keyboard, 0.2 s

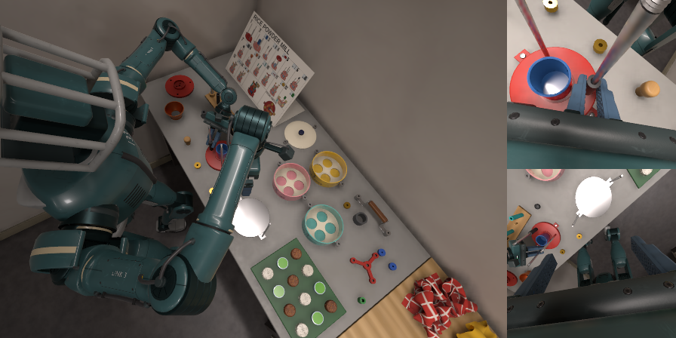R 35 624 291, 0 100 0, 4 0 -100, 110. L -89 962 568, -33 71 -62, -89 0 46, 16. Base. Camera 1020, 8 90 43, 100 -9 0

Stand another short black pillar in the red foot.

L> z15
